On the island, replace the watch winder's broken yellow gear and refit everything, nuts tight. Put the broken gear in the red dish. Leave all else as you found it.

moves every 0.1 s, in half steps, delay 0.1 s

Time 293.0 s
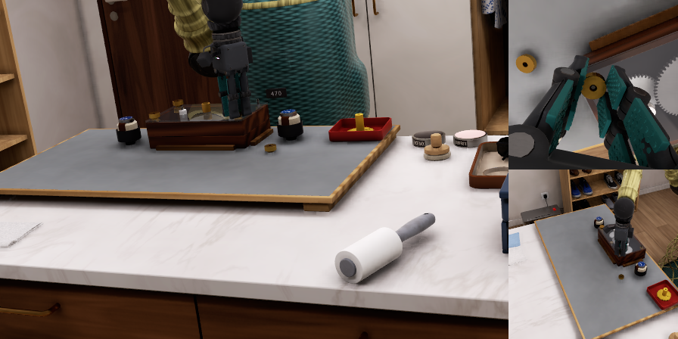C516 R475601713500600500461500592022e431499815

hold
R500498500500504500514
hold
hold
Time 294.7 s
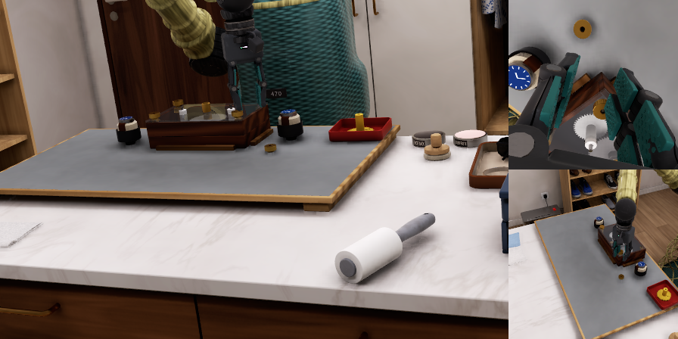C516 R485597701500600500406500465039e419521798

R528550469500392500500e498566453
R520556482500392500500e489564463
R508546491498408499500e485548476
R504532498498428499500e483534486
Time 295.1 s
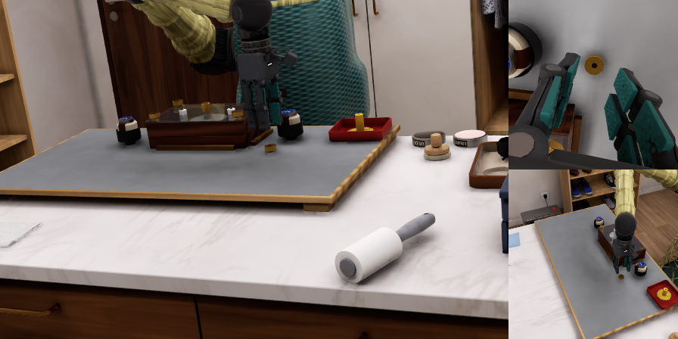C516 R490608695500600501461501408039e418535789

R502514501499458502500e488520492
R500506500e495510497
R500500500500498500500e499500502
hold
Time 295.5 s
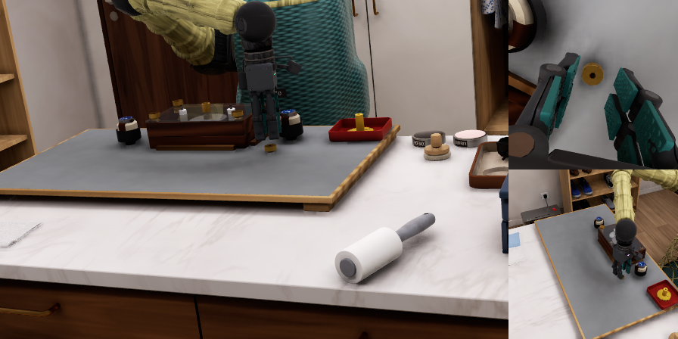C516 R491611695500600500486500401039e417537788

hold
R502512501
R502524501
R500532500
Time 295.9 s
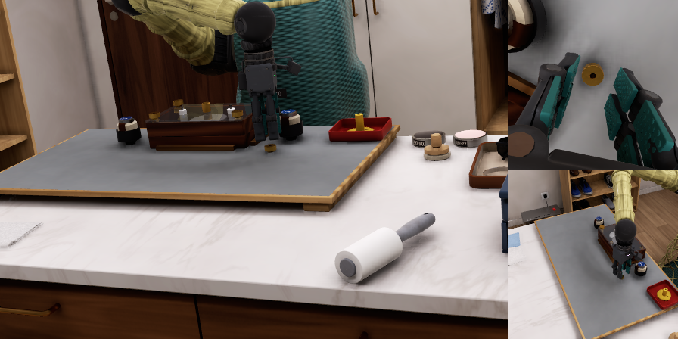C516 R491612695500600500486500401039e417538788

R500532500
R502522501
R502510501
hold
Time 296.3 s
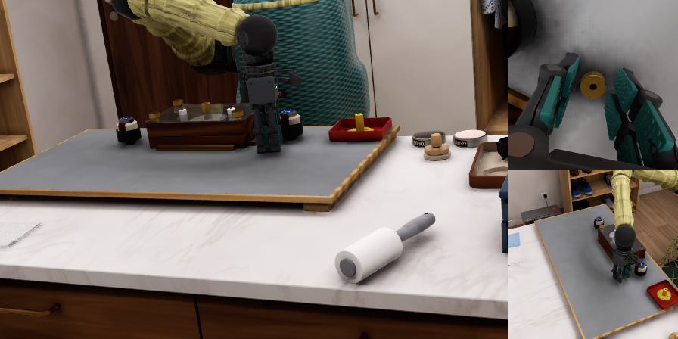C516 R491618695500600500486500401039e417540787

hold
R500498500500500500473
hold
hold
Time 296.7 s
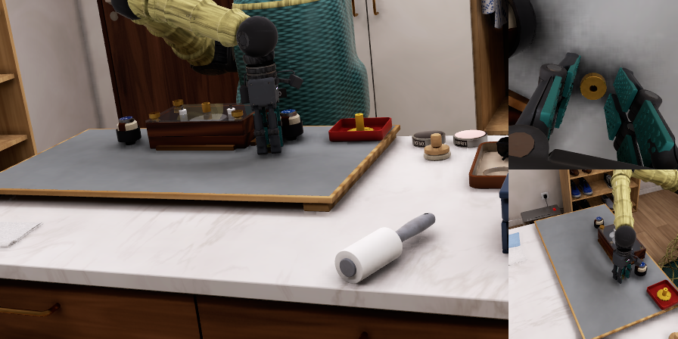C516 R491618695500600500486500401024e417539787

hold
hold
hold
R500482500500472500500
R500464500500440500500e487508501
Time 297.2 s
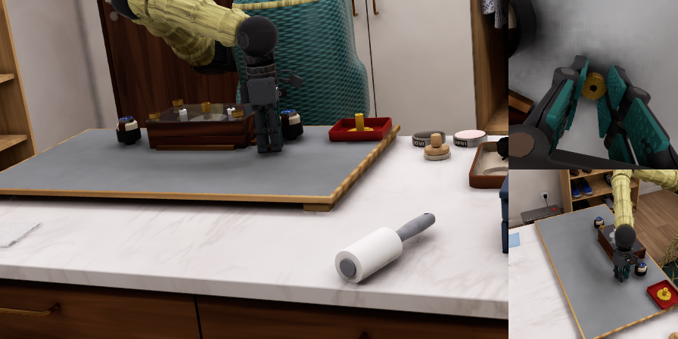C516 R491618695500600500489500401022e417539787

R500446507500418500500e481506504
R499436516500404500500e477500509
R498434539500394500500e464494517
R495440562502390501500e450492524
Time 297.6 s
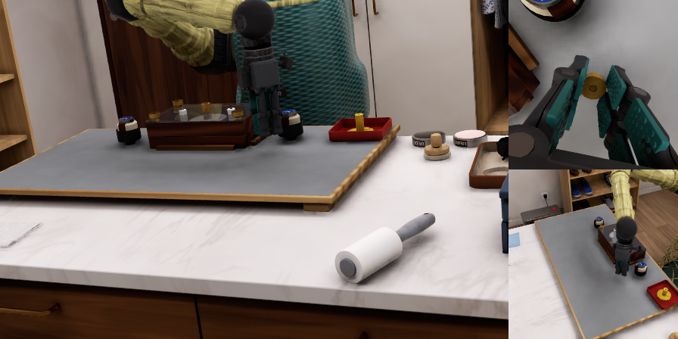C516 R490605698500600500552500415022e411540789

R492450577502390501500e443494527
R493460585503390499500e439500529
R493470589503388499500e439506529
R493476592502388501500e440512527
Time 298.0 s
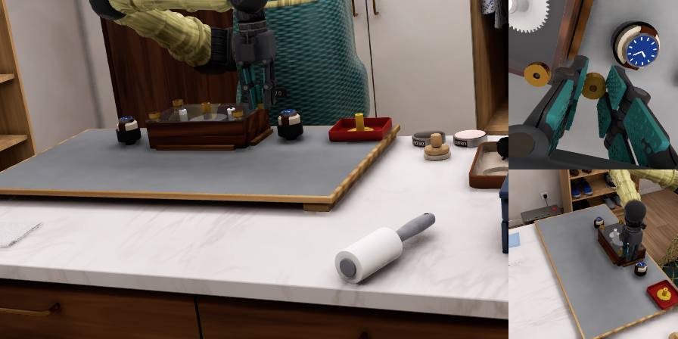C516 R489595715500600499599500483022e397539796

R495480590502390501500e444516525
R492484586503392499500e449520521
R494490570504408501500e459524514
R495496550503426502500e474522507
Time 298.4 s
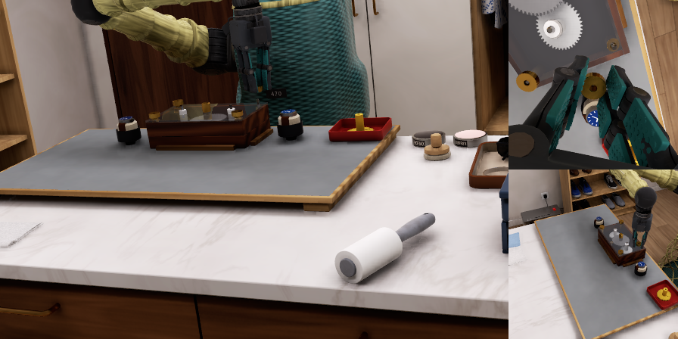C516 R487591734500600499579500561022e386543801

R500500524502456501500
hold
hold
R500502500
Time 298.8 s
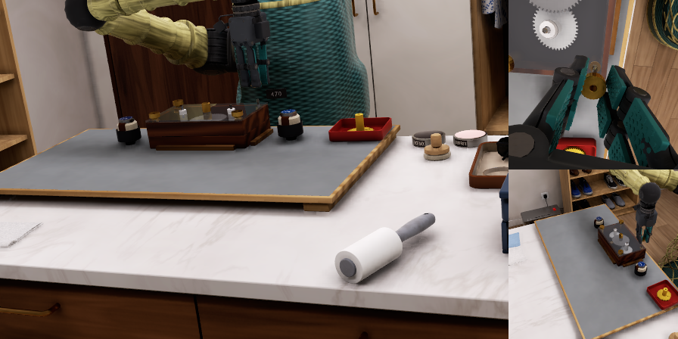C516 R486590739500600500560500580022e384544801

hold
hold
R499518502
R499538502
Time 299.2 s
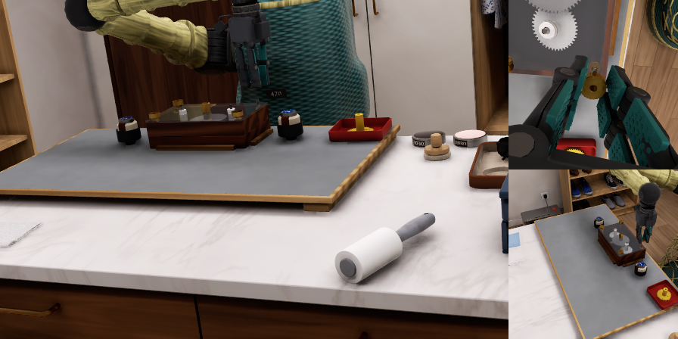C516 R486591739500600500560500580022e384545801

R499540502
R502532501
R502522501
R500514500500508500500e498510496
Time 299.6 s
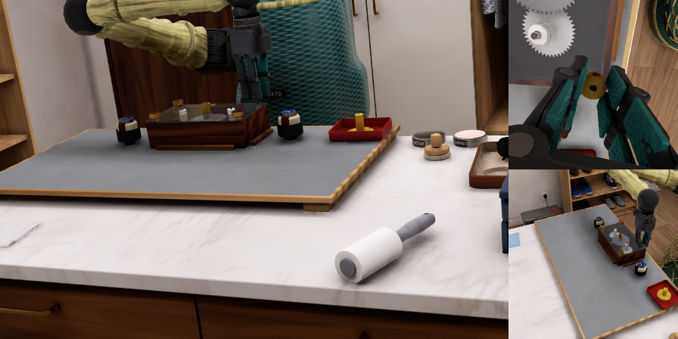C516 R486599739500600500560500580022e383548800

R498506499500544500500e502494501
R498502499500584500500
R498502499500602500500e507466514
R498502499500604500500
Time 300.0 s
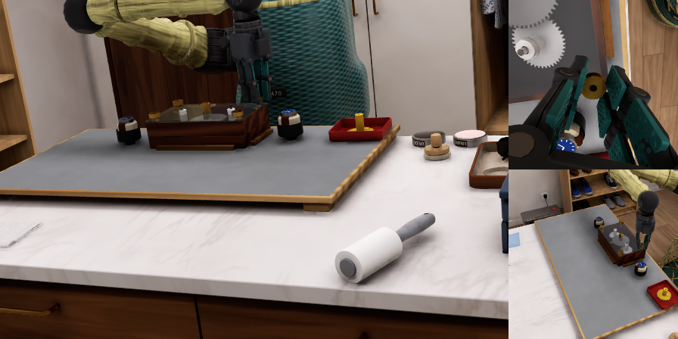C516 R486600739500600500588500547022e384543802

R498502499500604500500e510464514
R498502499500606500500
R498502499500606500500e515458517
R498502499500606500500
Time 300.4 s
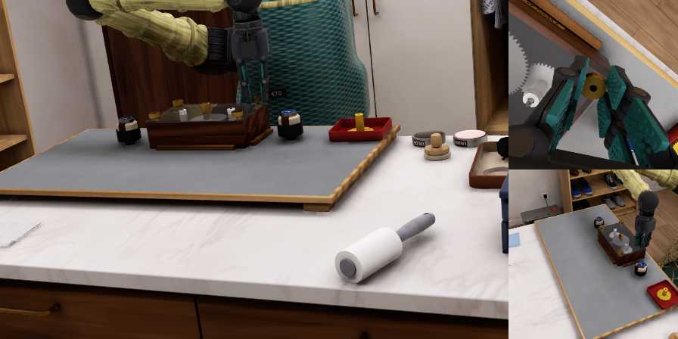C516 R486600739500600500595500470022e386534806

R498502499500606500500e519456518
R498502499500606500500
R498502499500608500500e523454520
R498502499499610502500
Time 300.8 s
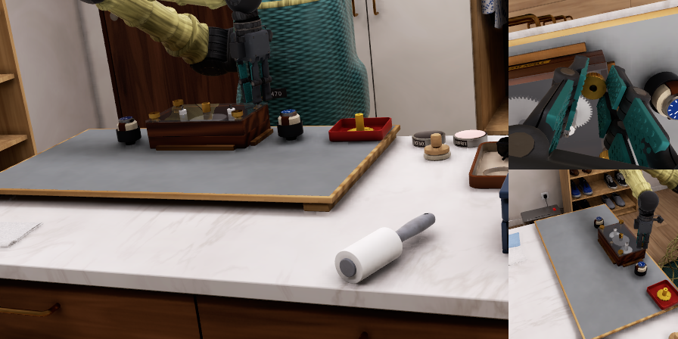C516 R486600739501600500545500410022e391524810

R498502499500610500500e530450523
R498502499500610500500
R498502499500610500500e539448524
R498502499502612501500
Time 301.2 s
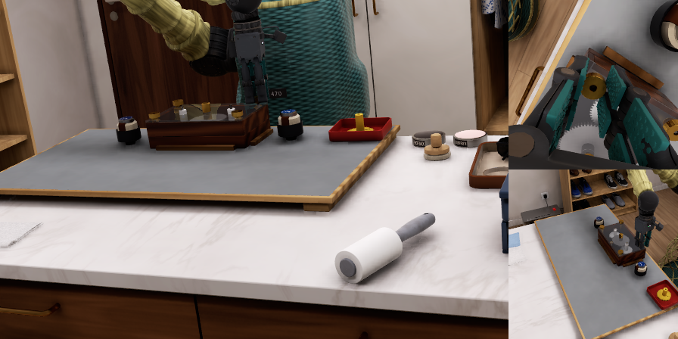C516 R486600739501600500463500407022e398513816

R498502499502614501500e550446526
R498502499501616503500
R497500498501614503500e560444529
R497500498500616500500
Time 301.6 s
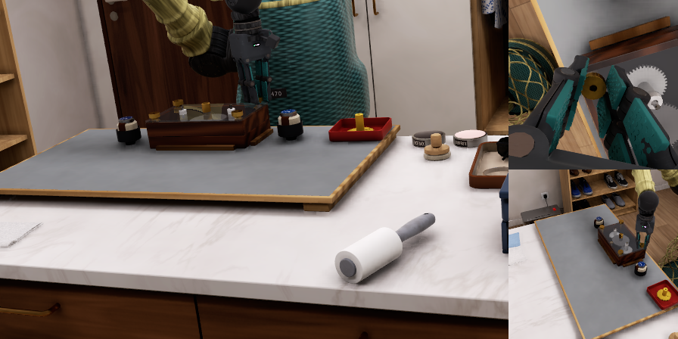C516 R486600739501600500405501468022e409501822

R497500498500616500500e572446532
R497500498499614502500
R497500498499614502500e586452534
R498500499501616503500
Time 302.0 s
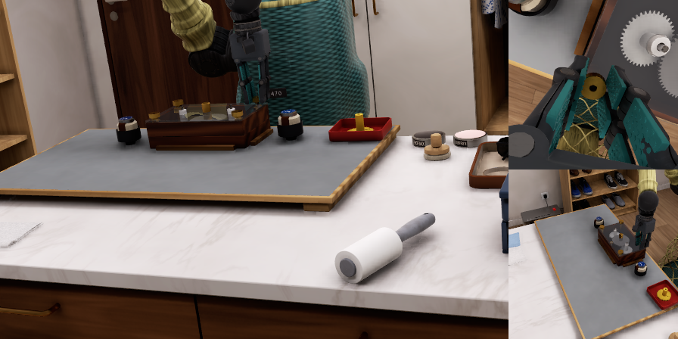C516 R486601739501600500415501552022e426490829

R497500498499616502500e599462533
R497498498499616502500
R497498498499616502500e606472528
R497498498499616502500
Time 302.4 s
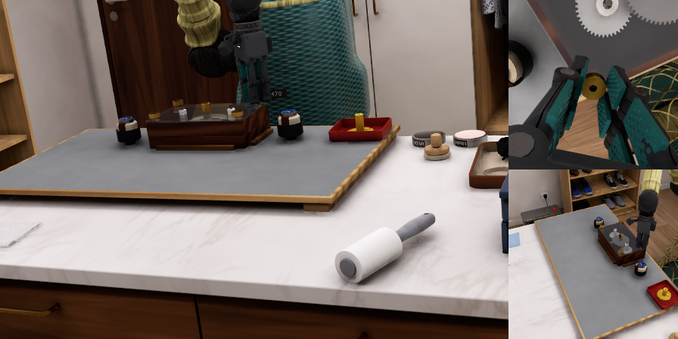C516 R487601739501600500486500599022e446483835

R497498498499614502500
R498498499501614503500e616492525
R498498499501610503500
R497498498499572502500
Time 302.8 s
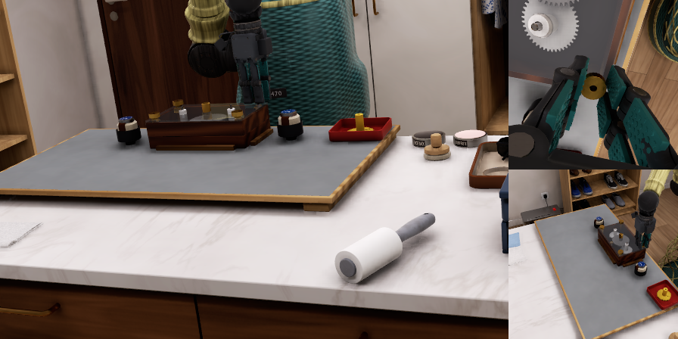C516 R487601739501600500567499575022e470481841

hold
hold
R497498498499500502514
hold
